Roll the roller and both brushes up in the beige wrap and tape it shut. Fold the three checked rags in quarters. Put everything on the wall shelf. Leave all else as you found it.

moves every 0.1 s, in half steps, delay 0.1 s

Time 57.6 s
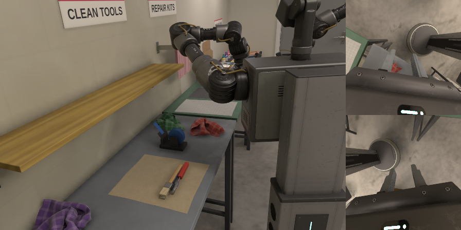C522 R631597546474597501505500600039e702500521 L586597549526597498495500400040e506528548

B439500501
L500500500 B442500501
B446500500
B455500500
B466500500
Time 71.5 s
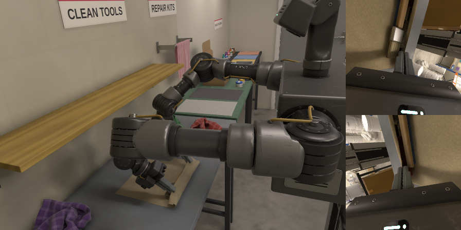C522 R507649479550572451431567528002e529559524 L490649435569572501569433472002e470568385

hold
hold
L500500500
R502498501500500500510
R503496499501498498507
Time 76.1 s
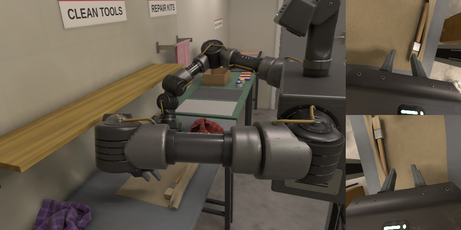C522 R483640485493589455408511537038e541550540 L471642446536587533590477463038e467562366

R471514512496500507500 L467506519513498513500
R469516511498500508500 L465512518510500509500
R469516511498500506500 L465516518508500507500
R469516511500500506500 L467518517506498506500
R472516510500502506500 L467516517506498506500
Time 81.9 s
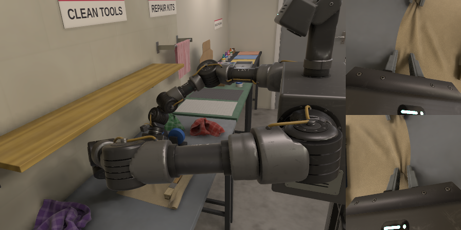C522 R462656491476580444407499538019e537570537 L447656458522580556593501462026e468577372

R504508499 L505508497500500500490
R507506498501500498495 L505506497500500500491
L505506497
R506508500501500498497 L505508497498500499497
R507506498 L505508497
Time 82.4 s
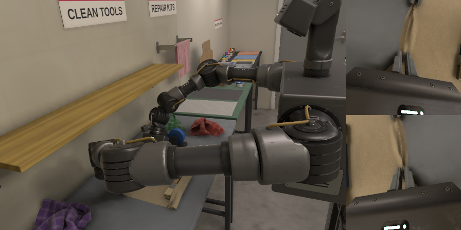C522 R463656491477580444407499538003e537569538 L448656458522580556593501462003e468577370

R507506498 L506506496
R507508498 L506506496
hold
R504506499 L503506497
hold
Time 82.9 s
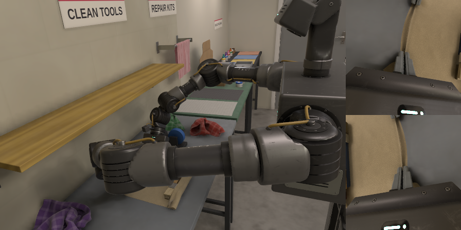C522 R464656491477580445407499538002e538569538 L449656457522580556593501462002e468577369

hold
R502508501 L501508498
hold
L503506499
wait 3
R504500499500500500500 L501500498
R507492498501500503500 L503492497499500502500
R509478497503498505500 L508478496501498504495
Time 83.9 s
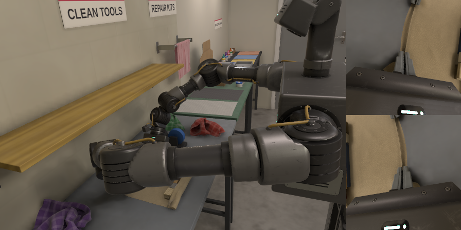C522 R465656491477580445407499538002e538569539 L449656457522580556593501462002e467576368

R512464495504498508500 L512466495502498507500
R515460494503500509500 L513462494503500509500
R513460494503500509500 L513462494505500510500
R512462495505500510500 L512462495505500510500
R512462495505500510500 L512462495505500512500
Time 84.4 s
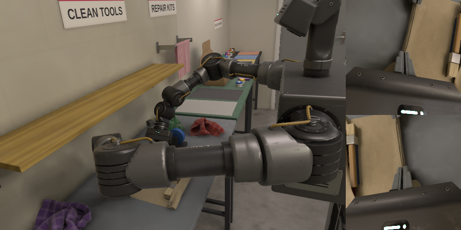C522 R467646489470579447408490537002e544561545 L452647456515580559593509463002e467571360

R515464494505500512500 L513464494505500512500
R517466493505500512500 L516464495505500510500
R520464492503498509500 L519466494503500509500
R521468492503498509500 L522470490503502509500
R522470490503500509500 L522470490504502508500
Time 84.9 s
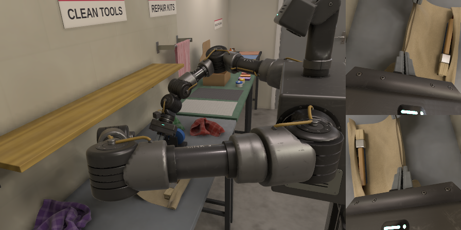C522 R472637488463578450409479536002e550555550 L456637454507579561591520464002e467566352

R525470489504500508500 L524470491504500508500
R525470489504500508500 L524472491503500509500
R527472490504500508500 L525472489503500509500
R529474488502500507500 L527474488503500505500
R529478488502500507500 L531478489503500505500
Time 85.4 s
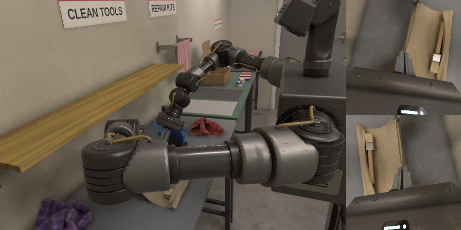C522 R479629485456577453411471535002e555550553 L463629452501577564589529464002e468562346

R532480487 L531480489503500505500
R532480487501500503500e515480505 L532482487
R534482486501500503500e515480505 L534482486501500503500
R534484486501500503500e513486504 L534484486501500504500
R537488485e516490509 L534488486
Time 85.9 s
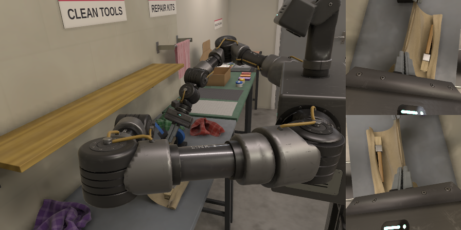C522 R488623481453576454412467535002e560545555 L472624448498576565588533465002e469560342

R537492485e513492506 L534492486
R536492486e513492506 L536492486
R536494486e510492503 L537494485
R539496483e508492502 L537496485
R539502483501500498500e503494499 L537500485499500497500
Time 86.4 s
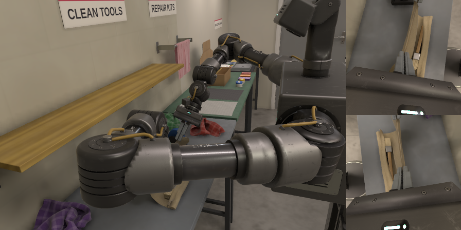C522 R497621478453575454413467535002e563543557 L481622444497576565588533465002e469558340

R537506485501500496500 L537504485497500497500
R537508485502500494500 L537508485495500496500
R537508485502500494500 L536510486495500496500
R538510485500500494500 L537510485495500496500
R538514485500500494500 L537512485495498496500e499490515
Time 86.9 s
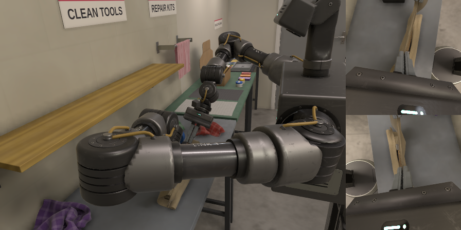C522 R508623473456578455411470535002e562542556 L491623440499578563589530464002e469557341

R536518486501502492500 L533518488493498496500
R532522487501502492500 L532522487494500494500
R532526487501500490500 L532524487494500494500
R532526487501500490500e482504490 L530526487494500494500
R532526487499500491500e484508491 L530526487494500494500
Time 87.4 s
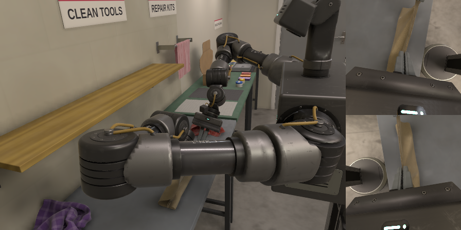C522 R517629470461581456410476536002e559544554 L500629437503581559590523464002e468558345

R529530488499500491500 L529530488494500494500
R524534491501500492500 L524532491494498494500
R521536492501502490500 L520534492492498493500
R519536494499502489500 L518536491492500493500
R517538493499500489500 L518536491494500492500
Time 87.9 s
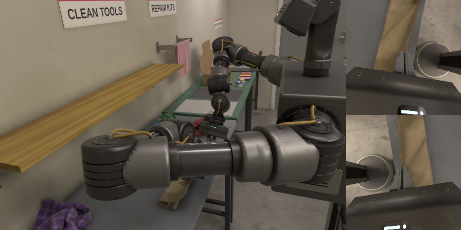C522 R524637467468584456408484537002e554549552 L507637434508584553592515463002e467563349

R515538494499500489500 L515536492494500492500
R512538495499500489500 L510538495492500491500
R509538497499500489500 L508538496492500491500e499522508
R507530498501500492500 L505530497e500514506
R504520499499500496500 L505520497497500497500e499510504
